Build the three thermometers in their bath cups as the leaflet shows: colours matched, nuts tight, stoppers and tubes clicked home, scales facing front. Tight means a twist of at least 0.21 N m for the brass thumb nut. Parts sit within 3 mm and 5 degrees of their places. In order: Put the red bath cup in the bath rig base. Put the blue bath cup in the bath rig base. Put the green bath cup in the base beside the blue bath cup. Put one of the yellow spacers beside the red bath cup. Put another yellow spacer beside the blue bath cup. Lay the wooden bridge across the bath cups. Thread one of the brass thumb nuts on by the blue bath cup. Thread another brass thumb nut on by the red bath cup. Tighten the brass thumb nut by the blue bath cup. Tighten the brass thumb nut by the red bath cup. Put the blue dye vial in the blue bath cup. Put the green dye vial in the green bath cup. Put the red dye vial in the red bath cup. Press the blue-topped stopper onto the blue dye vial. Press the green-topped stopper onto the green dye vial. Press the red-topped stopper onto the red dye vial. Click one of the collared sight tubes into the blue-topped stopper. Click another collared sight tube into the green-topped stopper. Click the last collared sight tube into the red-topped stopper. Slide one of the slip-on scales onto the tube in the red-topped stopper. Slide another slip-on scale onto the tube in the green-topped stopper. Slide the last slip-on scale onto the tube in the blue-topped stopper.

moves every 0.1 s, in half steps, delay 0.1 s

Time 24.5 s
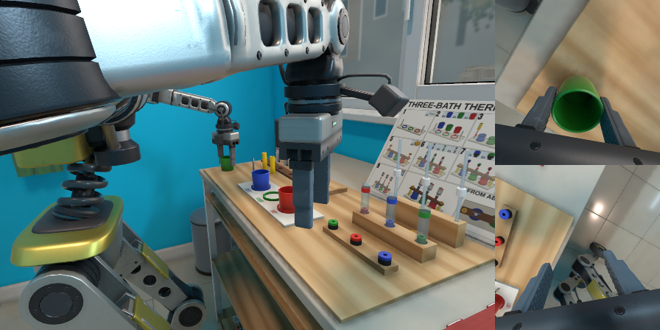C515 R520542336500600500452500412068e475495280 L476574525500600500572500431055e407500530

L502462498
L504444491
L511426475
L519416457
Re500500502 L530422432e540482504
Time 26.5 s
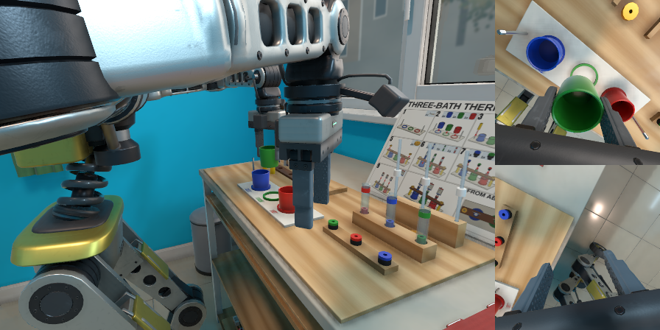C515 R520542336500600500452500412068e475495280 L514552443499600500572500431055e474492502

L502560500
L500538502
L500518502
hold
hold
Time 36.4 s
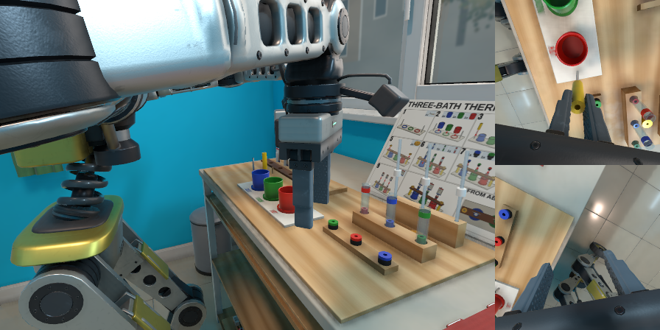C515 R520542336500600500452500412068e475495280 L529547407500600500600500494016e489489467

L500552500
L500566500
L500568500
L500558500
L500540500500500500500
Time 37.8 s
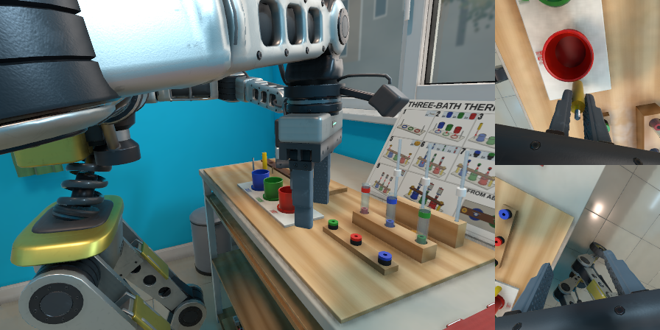C515 R520542336500600500452500412068e475495280 L529567407500600500600500494016e490499466

hold
hold
hold
L500496500
L500484500
L500468500
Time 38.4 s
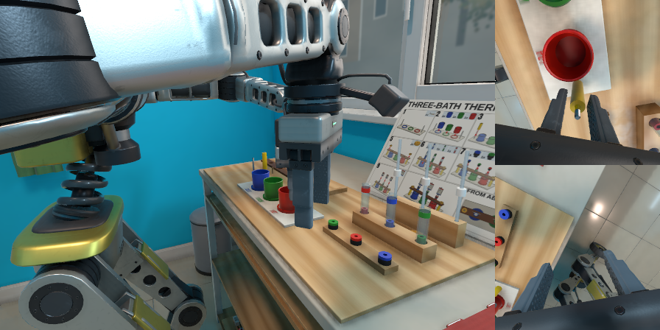C515 R520542336500600500452500412068e475495280 L529566407500600500600500494028e490499466

L500446500
L499426504
L497408515
L496406538500500500512
L493424571
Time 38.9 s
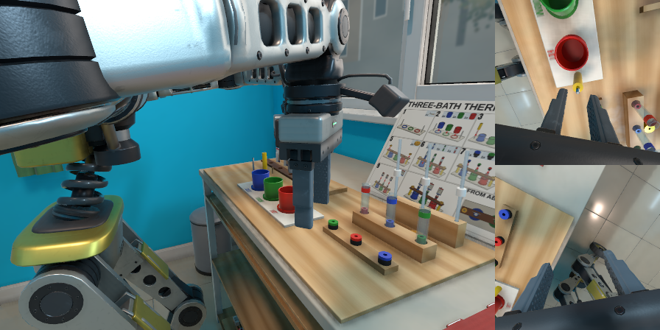C515 R520542336500600500452500412068e475495280 L528547409500600500600500494028e489490469

L488450597
L487480611
L486504616
L484518618
L484522618
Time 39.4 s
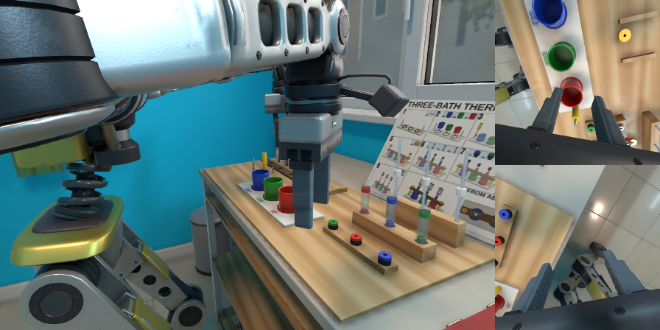C515 R520542336500600500452500412068e475495280 L525539437501600499600499494040e480485491

L486524617
L486524617
L484524616
L484524616e440508554
L486524616
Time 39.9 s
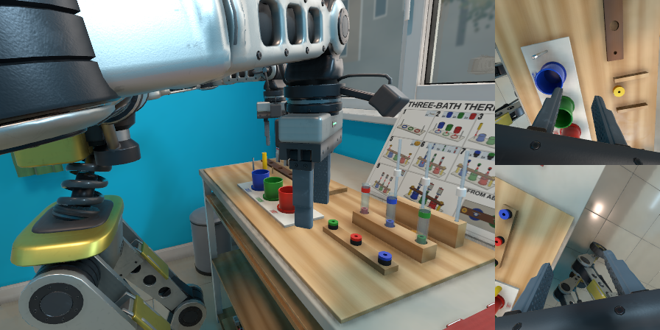C515 R520542336500600500452500412068e475495280 L520546469500600499600500494040e464490512

L488522617
L486524617
L486526617
L486528616
L486530607
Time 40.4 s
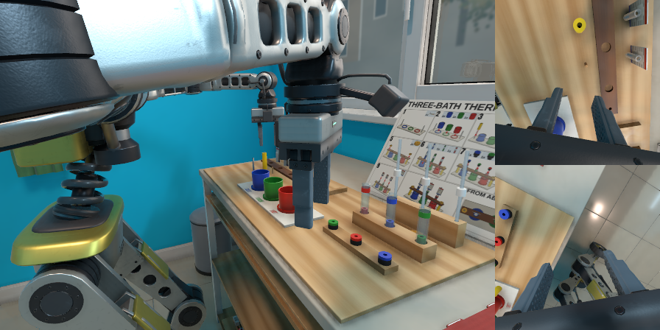C515 R520542336500600500452500412068e475495280 L516552501500600499600500494040e449494522

L489532590
L492530567
L494526540
L498520519
L499510506
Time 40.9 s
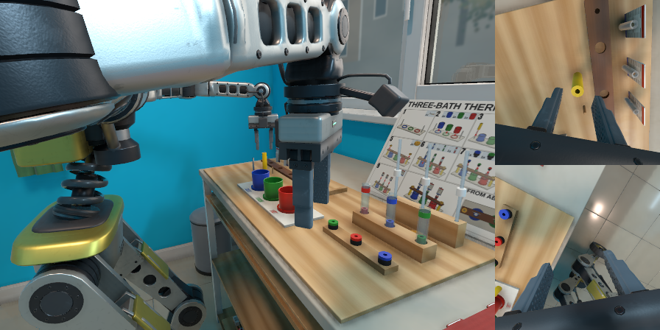C515 R520542336500600500452500412068e475495280 L514560520500600499600500494040e442497525

hold
hold
hold
L500510500
L500522500
L500530500
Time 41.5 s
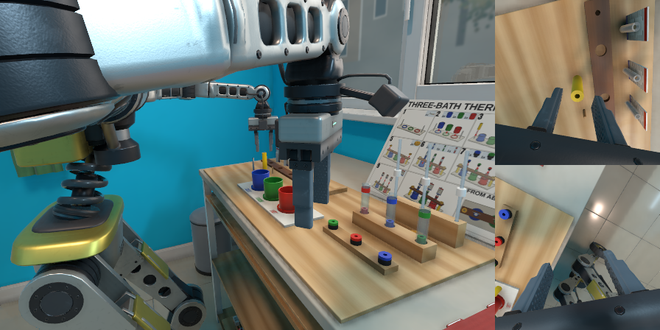C515 R520542336500600500452500412068e475495280 L514562521500600500600500494040e442498525

L500532500
L500524498
L500512498
L500506500
L500502500
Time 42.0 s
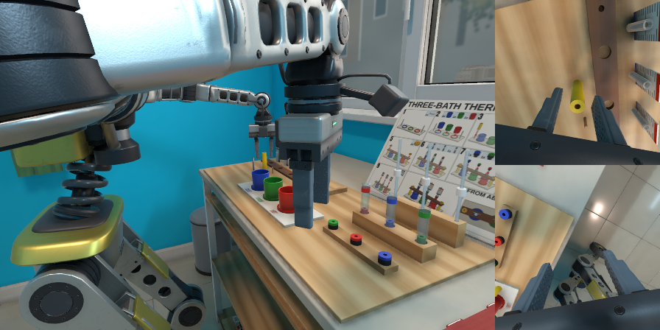C515 R520542336500600500452500412068e475495280 L514568521500600500600500494040e443500525

hold
L500498500500500500471
hold
L500500500
hold
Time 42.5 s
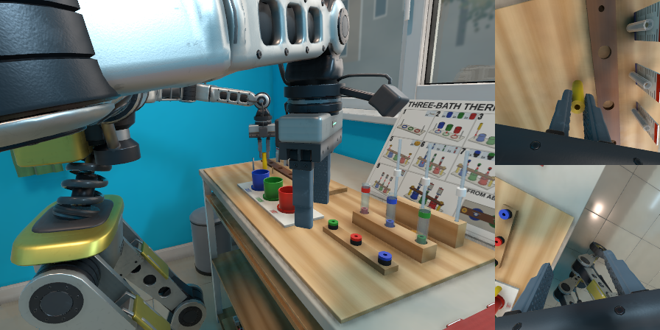C515 R520542336500600500452500412068e475495280 L514568521500600500600500494016e443500525

hold
L500500500500500500494
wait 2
L500488500
L500474500e500482502
L500454500
L499440496
L493432475
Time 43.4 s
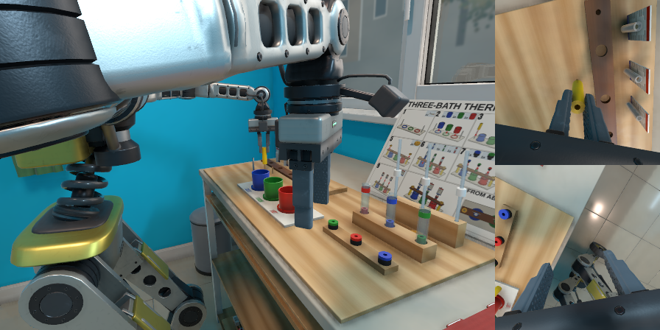C515 R520542336500600500452500412068e475495280 L514561520500600500600500494016e442497525

L488434452500498502500
L483440430500496502500
L478448415500494500500
L476456409500494500500
L476460407498494500500
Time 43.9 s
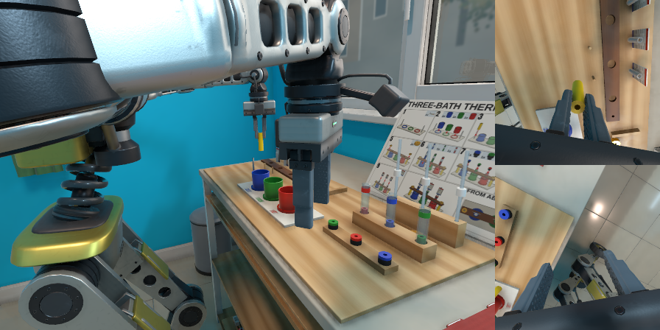C515 R520542336500600500452500412068e475495280 L509545503500600501600500497016e441492526

L478464405498494500500
L476468405
L478478417500496502500e528480486
L481488432e526484486
L488502455498498500500e515496493
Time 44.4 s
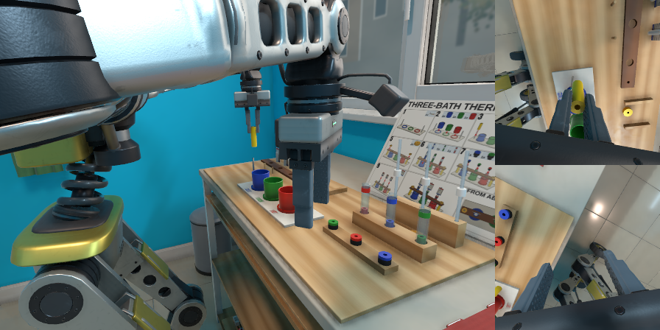C515 R520542336500600500452500412068e475495280 L503537479500600501600500502016e446487523

L495510475e507500496
L498508490
hold
hold
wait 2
L502508500
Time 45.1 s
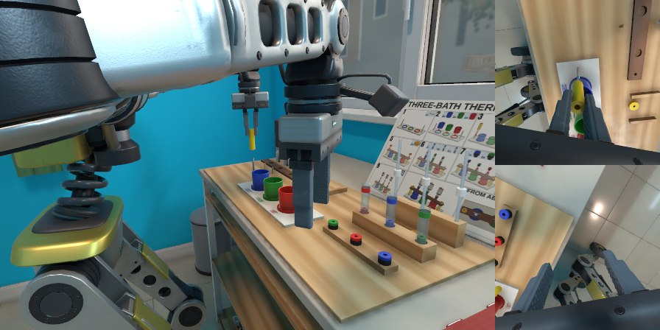C515 R520542336500600500452500412068e475495280 L502538474500600500600500502016e448487522

L502518500
L500532500
L500540500
L500532500
L500518500
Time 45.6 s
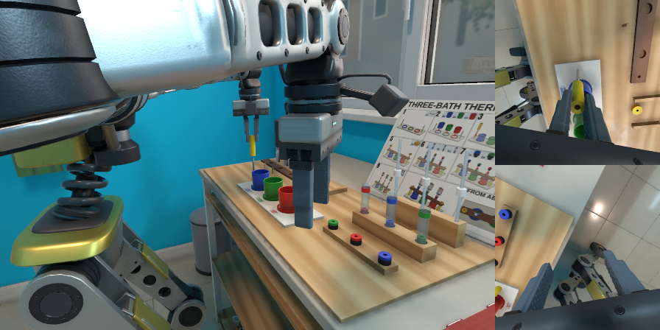C515 R520542336500600500452500412068e475495280 L502544474500600500600500502016e448489522

hold
L500502500
hold
hold
L500514500
L500532500
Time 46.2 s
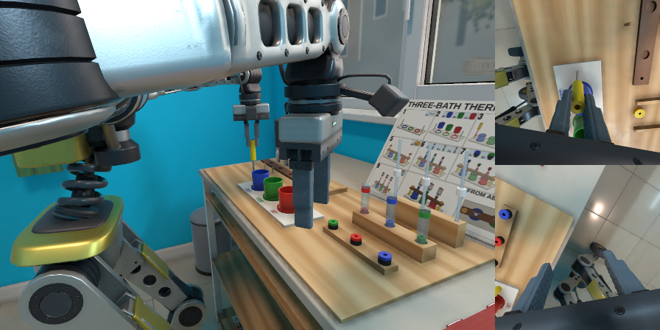C515 R520542336500600500452500412068e475495280 L502547474500600500600500502016e448490522

L500554500
L500568500
L500566500
L500558500
L500540500
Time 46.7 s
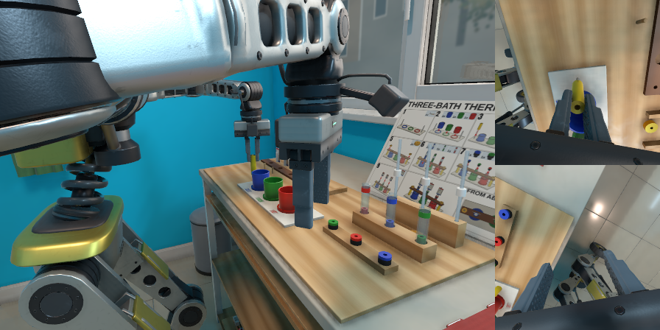C515 R520542336500600500452500412068e475495280 L502561474500600500600500502016e449496522

L500522500
hold
hold
hold
L500502500500500502512
hold
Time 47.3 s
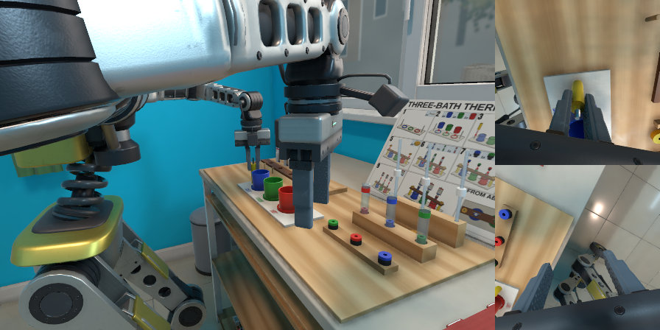C515 R520542336500600500452500412068e475495280 L502566474500600500600500502016e450499522

hold
hold
L500492500
L500480500
L500462500
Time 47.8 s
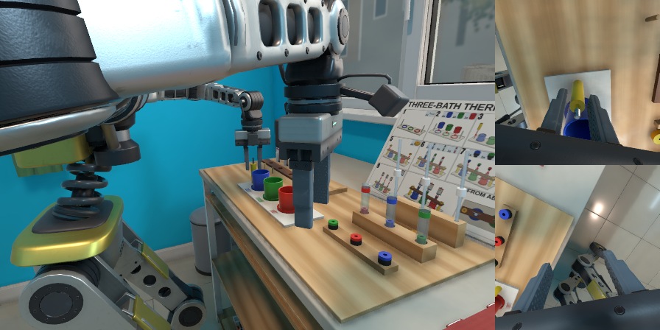C515 R520542336500600500452500412068e475495280 L502566474499600500600501502028e450499522

Re500498500 L500444500e496470501
L503428505500498500500
L509414512500494500500
L521428532500490500528
L539460559500488500500
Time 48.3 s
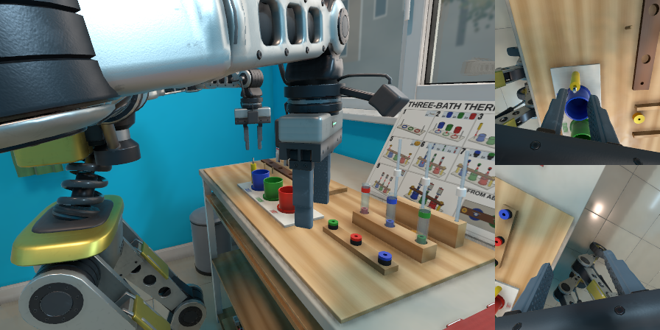C515 R520542336500600500452500412068e475495280 L504547476500600500600500505029e449491522

L549498575500486500500
L552530579500484500500
L551552575502484500500
L548564573502484500500
L546568572502484500500
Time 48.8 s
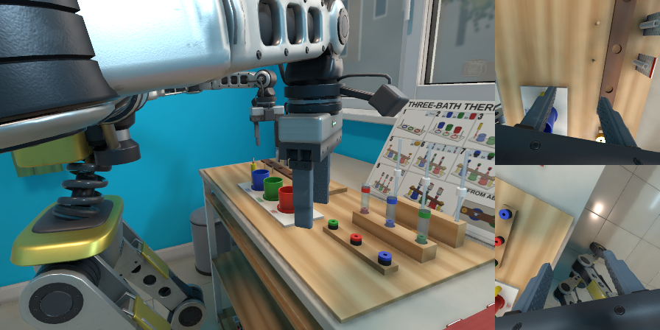C515 R520542336500600500452500412068e475495280 L517552496499600500598501519056e449493522

L546568570502484498500
L542566561502486498500
L533560548500490498500
L524548534500494498500
L514536519
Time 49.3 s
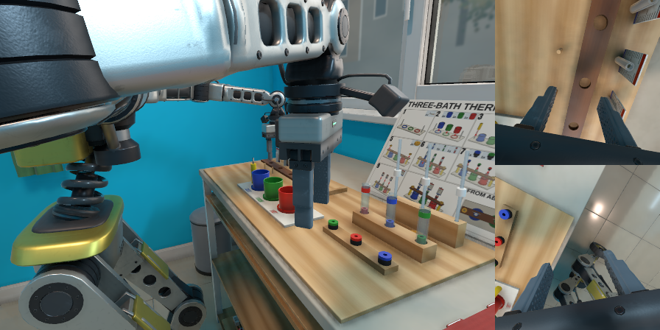C515 R520542336500600500452500412068e475495280 L527569513499600499595501531056e456501518

L506522509502500500500
hold
hold
hold
L502500500
hold
